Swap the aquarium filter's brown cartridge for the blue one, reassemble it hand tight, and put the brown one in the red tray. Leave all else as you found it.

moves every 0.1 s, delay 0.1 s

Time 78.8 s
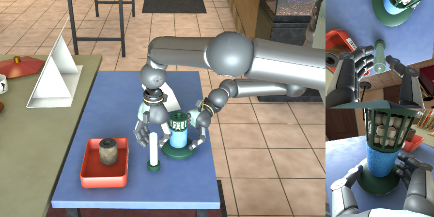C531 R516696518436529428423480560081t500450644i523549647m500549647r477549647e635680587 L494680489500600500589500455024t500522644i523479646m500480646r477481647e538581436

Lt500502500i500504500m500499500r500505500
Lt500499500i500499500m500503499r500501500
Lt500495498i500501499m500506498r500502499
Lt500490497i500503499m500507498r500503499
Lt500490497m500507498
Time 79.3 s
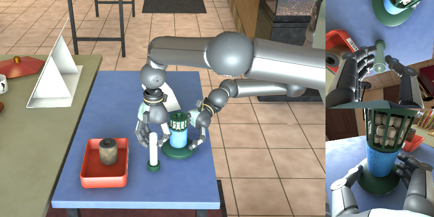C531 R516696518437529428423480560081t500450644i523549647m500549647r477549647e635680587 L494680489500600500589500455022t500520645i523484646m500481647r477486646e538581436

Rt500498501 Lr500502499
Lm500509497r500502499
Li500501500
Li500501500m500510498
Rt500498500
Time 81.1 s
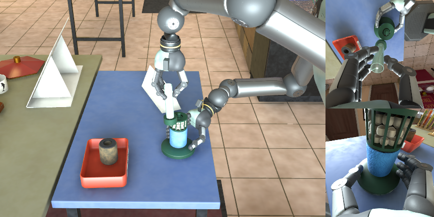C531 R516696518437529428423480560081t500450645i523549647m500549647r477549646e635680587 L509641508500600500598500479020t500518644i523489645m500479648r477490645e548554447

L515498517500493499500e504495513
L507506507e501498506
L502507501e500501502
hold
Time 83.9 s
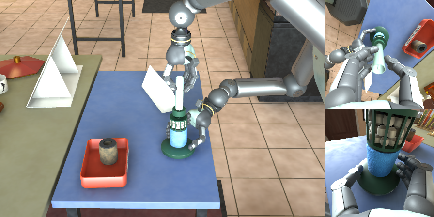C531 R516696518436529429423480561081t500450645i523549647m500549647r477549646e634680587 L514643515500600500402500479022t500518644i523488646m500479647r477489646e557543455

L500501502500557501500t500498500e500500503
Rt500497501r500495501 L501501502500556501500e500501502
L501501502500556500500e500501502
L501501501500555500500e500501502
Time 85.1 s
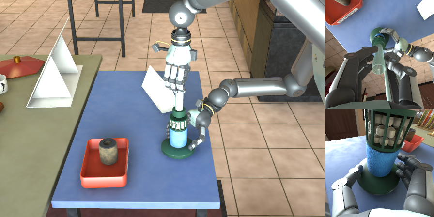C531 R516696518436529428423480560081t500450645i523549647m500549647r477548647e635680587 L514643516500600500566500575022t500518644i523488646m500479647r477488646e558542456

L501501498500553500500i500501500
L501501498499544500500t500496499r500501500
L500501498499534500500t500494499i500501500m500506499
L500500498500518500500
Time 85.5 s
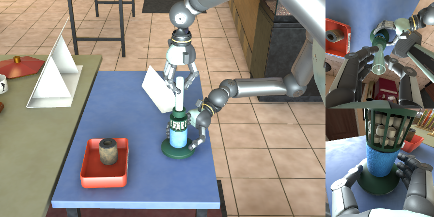C531 R516696518436529429423480561082t500449645i523549647m500549647r477548647e635680587 L515644515500600500597500523021t500518644i523488646m500479647r477489646e561540458

L499500498500506500500t500495499
Rt500498500 Lt500496499
L499501499t500497499i500499500m500505499r500499500
Lt500498499m500503499
L499501499501498500500t500499500m500501500r500499500
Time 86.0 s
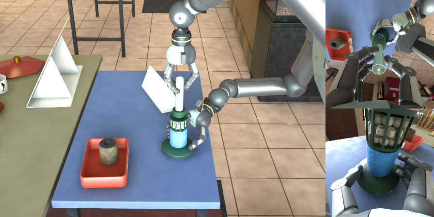C531 R516696518436529429423480560082t500449645i523549647m500549647r477548647e634680587 L515644515500600500599500512022t500519645i523489646m500479647r477489646e562539459

L499502499501496500500t500499500m500499500
Lt500501500
L500501499500495500500i500499500m500499500r500499500
Rr500497500 L500500499500478500500t500501500i500498500m500498500r500498500
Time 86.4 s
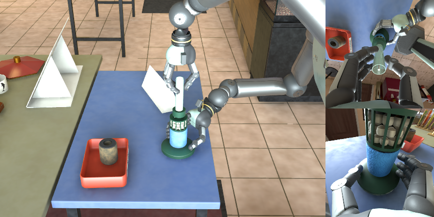C531 R516696518436529429423480560082t500449645i523549647m500549647r477548647e634680587 L515644515500600500599499515024t500519645i523488646m500478647r477489646e561539458

L499499499500459500500t500503500i500496500m500496500r500496500
Rt500499501 L499498499500449500500t500508500i500491500m500494499r500491500
L500498499500447500500t500509500i500490501m500496500r500489501
L500497499500446500500t500506500m500499499
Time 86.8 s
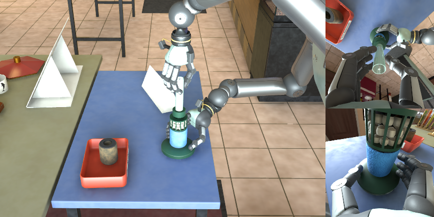C531 R516696518437529428423480560081t500450645i523549647m500549647r477549646e634680587 L514643515500600500564500577034t500525645i523481646m500473647r477481646e557543455

L500497499500447500500t500501500i500495501m500502500
L500498499501447500500
Rt500498500 L500498499501445500500
L500498499500445499500r500499500
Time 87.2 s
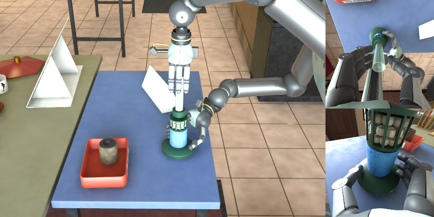C531 R516696518437529428423480560081t500450645i523549647m500549647r477549646e634680587 L514642515500600500489499599034t500527645i523476647m500475647r477476647e553548452

L500499499500446499500
Rt500498499 L500500499500446500500
L500500499500446500500e496505500
L501500499500446500500e499501501
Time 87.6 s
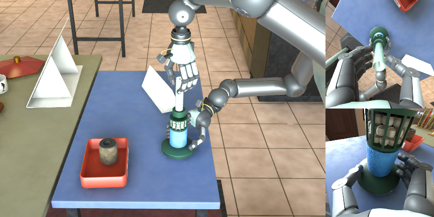C531 R516696518437529428423480560081t500450645i523549647m500549647r477549646e635680587 L514642515500600500420500560034t500527645i523476647m500475647r477476647e549553450

L501499499500446500500e501499502
L501500500501446500500e500501501
L500499500501445500500e500500501
L500500499500446499500e500500502
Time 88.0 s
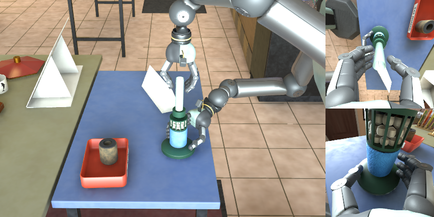C531 R516696518436529428423480560081t500450645i523549647m500549647r477549646e635680587 L514642515500600500402500482034t500527645i523476647m500475647r477476647e550552450

L500499499500446499500e499502502
Rr500496501 L500500499500446500500e499502500
L500500499501446500500e499502500
L501500499501445500500e500500500
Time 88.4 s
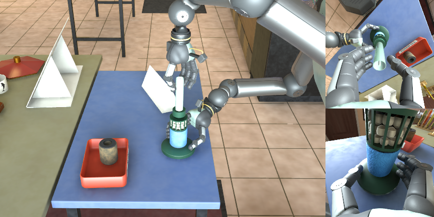C531 R516696518437529428423480560081t500450645i523549647m500549647r477549647e635680587 L514642515500600500445500416034t500527645i523476647m500475647r477476647e549553450

L501500499500446500500e500501501
L500499499500447500500e500501502
Rt500498501 L500499500501446500500e500500501
L500500499501446500500e499501500
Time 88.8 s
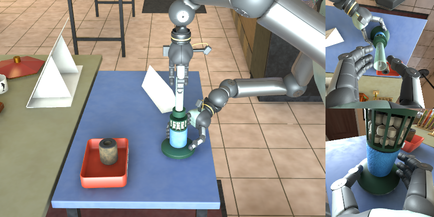C531 R516696518436529428423480560081t500450645i523549647m500549647r477549647e635680587 L514642515500600500523500403034t500527645i523476647m500475647r477476647e549553451

Rr500496500 L501500499501445499500e500500501
L501500499501445499500
Rt500498500 L500499499500448500500t500498500i500502500m500503500r500502500e496506499
Rr500496500 L500500499500460500500t500495500i500505500m500506500r500505500e500500501
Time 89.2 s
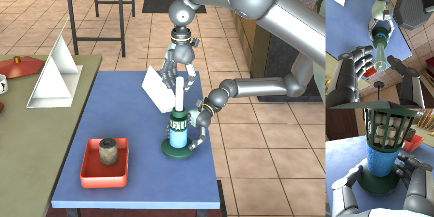C531 R516696518437529428423480560081t500450645i523549647m500549647r477549647e635680587 L514642515500600500587500450033t500526645i523476647m500476647r477476647e548554450

L500500499500475500500i500505500
L501500499500487500500t500495500i500505500m500506500r500505500
Lt500495500i500504500r500505500
Lt500498499i500501499m500501499r500501499
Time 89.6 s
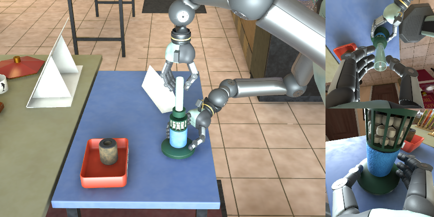C531 R516696518437529428423480560081t500450645i523549647m500549647r477549647e635680587 L514642515500600500596500472023t500522645i523481647m500481647r477481647e549554450

Rt500498499 L500500499500504500500t500494498i500502499m500503498r500501499e502497502
L500500499500523500500t500491497i500503499m500505498r500502499e505493503
L501500500500544500500t500490496i500503499r500503499
L500499499500553500500t500490497i500504499m500507498r500504499
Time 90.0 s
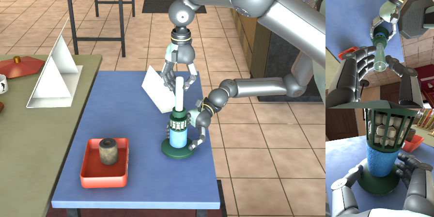C531 R516696518436529429423480560081t500450645i523549647m500549647r477549647e635680587 L514642515500600500581500441021t500520644i523485646m500481647r477484646e550551451

L500499499500554500500m500508498
Rt500498500 L499499500500554501500
L499499500500555501500i500502500
Rr500495500 L500499500500554500500m500509498r500501500e510488507
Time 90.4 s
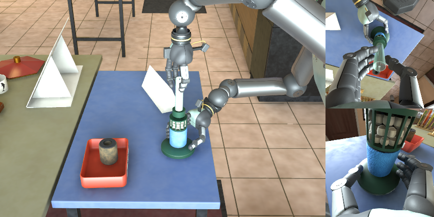C531 R516696518436529429423480560081t500450644i523549647m500549647r477549647e635680587 L514642515500600500522500402021t500520644i523487645m500481647r477486645e553548452

L500499500500555500500t500491497
L500500500500555501500r500501500
L500500500500554501500m500510497r500501500e505495505
L500499500499555500500t500491497i500501500e501499504
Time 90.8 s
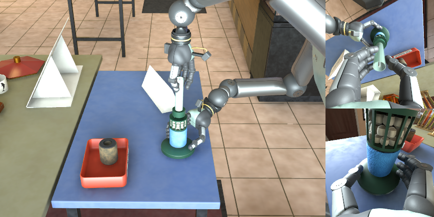C531 R516696518436529429423480561081t500450645i523549647m500549647r477549646e635680587 L514642515500600500435500424021t500519644i523488645m500481647r477487645e557543454

L500499500499554500500e500501503
Rt500497501 L500500500500555501500e501500502
L500499500500555501500e501499502
L500499500499555501500e500500502
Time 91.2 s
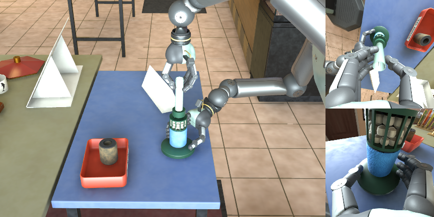C531 R516696518436529429423480561081t500450645i523549647m500549647r477549646e635680587 L514642515500600500401500486021t500519644i523489645m500481647r477487645e557543455

L500500500499555500500e499501501
L501500499500555500500e499501500
L501500499500554500500t500492497e500500500
Rr500495501 L500499499500554501500t500493498e501500501
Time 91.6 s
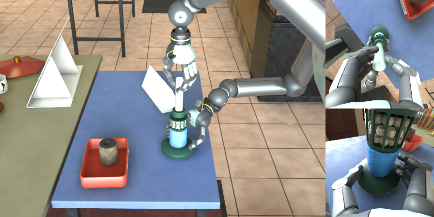C531 R516696518436529429423480561081t500450645i523549647m500549647r477549646e635680587 L514643515500600500423500564021t500519644i523489645m500481647r477488645e557543455

L500499500500554501500i500499500e500501500
L501500499500555501500e499502500
L500500499500555500500e499501500
Rt500497499 L500500499500556500500m500510497e500500501
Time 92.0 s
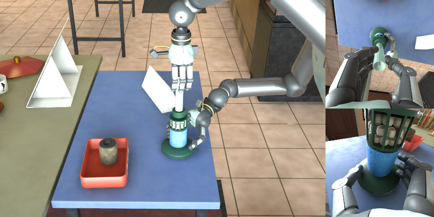C531 R516696518436529429423480561081t500450645i523549647m500549647r477549647e635680587 L514643515500600500494500600021t500519645i523488645m500481647r477488645e558543455

L500500499500556500500e500500501
Rr500494500 L501500499500555501500r500499500e501499501
L500500499500554501500e501499501
L500500499500555500500
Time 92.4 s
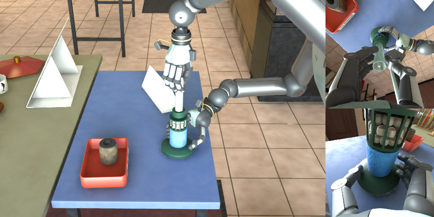C531 R516696518436529429423480561081t500450645i523549647m500549647r477549647e635680587 L514643515500600500570500572021t500519645i523488645m500481647r477487645e558542455

L500500499500553500500
L500499499500545500500
L500500499500534500500
L500500499500518500500
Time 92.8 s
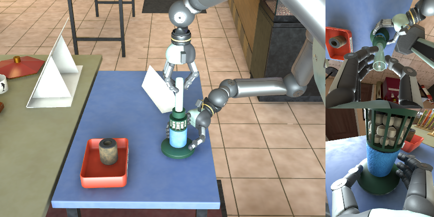C531 R516696518436529429423480561081t500450645i523549647m500549647r477549647e635680587 L514643515500600500600500503021t500519645i523488645m500481647r477487645e562539458

hold
L500499500500501500500
hold
hold
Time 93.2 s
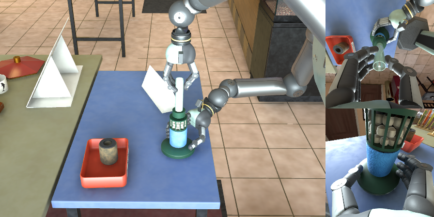C531 R516696518436529429423480561082t500450645i523549647m500549647r477548647e635680587 L514643515500600500600500497021t500519645i523488645m500481647r477487645e562538459

Rr500495501 L500500499500498500500t500495498m500507498
L500500499500497500500t500498499m500502499
Rt500498500 L500500499500497500500t500501500m500499500
L500500499500495500500i500499500r500499500
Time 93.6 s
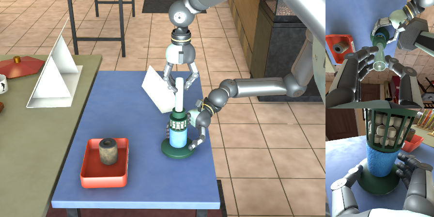C531 R516696518436529429423480561081t500450645i523549647m500549647r477549647e635680587 L514643515500600500600500500022t500520645i523488645m500481647r477487645e562538458

Rr500495500 L500500500501479500500t500501500i500498500m500499500r500498500
L499500500501460500500t500501500m500499500
L499500499500449500500t500503500i500496500m500497500r500496500
L500500499500445500500t500506500i500491501m500495500r500493501
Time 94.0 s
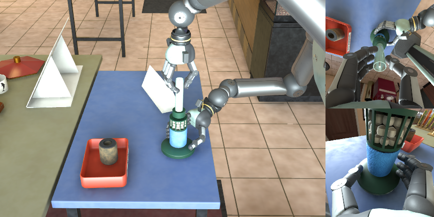C531 R516696518436529429423480560081t500450645i523549647m500549647r477549647e635680587 L514643515500600500587500550026t500522645i523486645m500479647r477485645e559542456

L500499499500445500500i500491501r500492501
L500499499501445499500t500503499i500492501m500498499r500494501
Rt500498501 L501500499501445500500t500501500r500496501
L501500498500446500500
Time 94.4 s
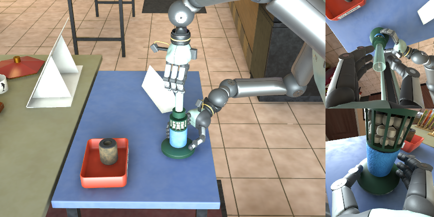C531 R516696518436529429423480560082t500450645i523549647m500549647r477549647e635680587 L514643515500600501531499595034t500527645i523478646m500475647r477478646e555546453

Rr500495500 L501500499500446499500
L500500500500445499500t500499500
Rt500498500 L500500499500446500500r500499500
L500500499500446500500e496507499
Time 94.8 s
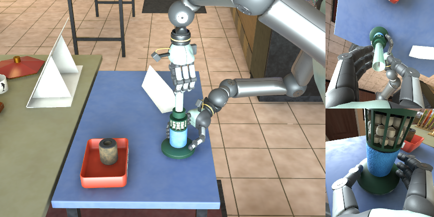C531 R516696518437529428423480560082t500450645i523549647m500549647r477548647e635680587 L514643515500600500443500582033t500527645i523476646m500475646r477476646e549553451

L500500499500446500500e498503501
L501499499500445500500e500500502
L501500499501445500500e500500501
L501500499501446500500e500500501
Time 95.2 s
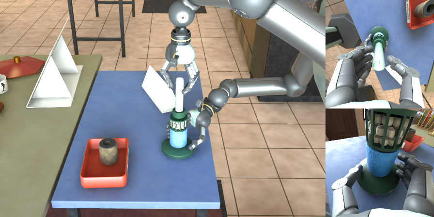C531 R516696518437529428423480560082t500450645i523549647m500549647r477548647e635680587 L514643515500600500401500513033t500526645i523476646m500475646r477476646e549553450

Rt500499499 L500499499501446499500e500500502
Rr500496500 L500499500501446499500e499501502
L500500500500445500500e500500502
L500500499500446500500e500501502
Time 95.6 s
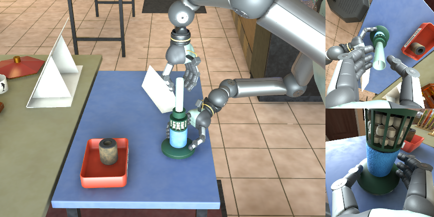C531 R516696518436529428423480560082t500450645i523549647m500549647r477549646e635680587 L514643515500600500422500437033t500526645i523476646m500475646r477476646e549553451

L501500499500444500500e500501501
L501500499501445500500e500500501
L500500499501445500500e499501500
L500499499501445499500e500500501
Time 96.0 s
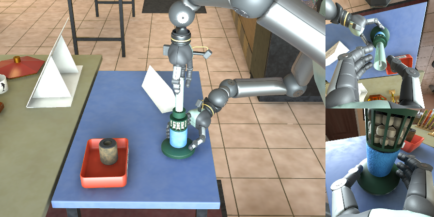C531 R516696518437529428423480560081t500450645i523549647m500549647r477549646e635680587 L514643515500600500494500400033t500526645i523476646m500475646r477476646e549553451

L500499499501444499500e500501501
L501500499500446500500e500501501
L501500499500446500500e498503501
L500499500500447500500t500498500i500501500m500501500r500501500e499502500
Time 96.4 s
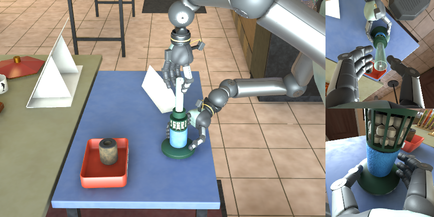C531 R516696518437529428423480560081t500450644i523549647m500549647r477549646e635680587 L514643515500600500570500429033t500526645i523476646m500475646r477476646e549553451

L500500499501455500500t500495500i500504500m500504500r500505500
Rt500499501 L500500499501466500500t500495500
L500500499500483500500t500495500i500504500m500504500r500505500e499502501
Rr500495501 L500500499500495500500t500500499i500504500m500504500r500505500
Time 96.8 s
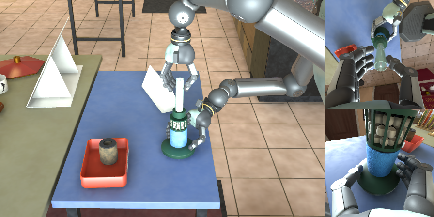C531 R516696518437529428423480560081t500450645i523549647m500549647r477549646e635680587 L514643515500600500596500472026t500523645i523480646m500479646r477480646e548555450

Lt500500499i500504500m500504500
Rr500495501 L500500500500504500500t500499499i500500501m500501500r500499500
L500500500500523500500t500495499i500500499r500500499
L501499499500543500500t500490498i500501499m500502499r500502499
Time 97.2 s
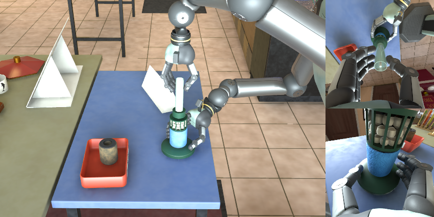C531 R516696518437529428423480560081t500450645i523549647m500549647r477549647e635680587 L514643515500600500594500466024t500523645i523482647m500481646r477482646e548555450

L501499499500553500500t500487497i500504499m500504499r500505499e508488505
L500500499500555500500t500489497i500503499r500504499
L499500499500556501500i500503499m500506498r500503499
Rt500498499 L499499500500555501500t500490497i500503500m500507498r500502500e510487507
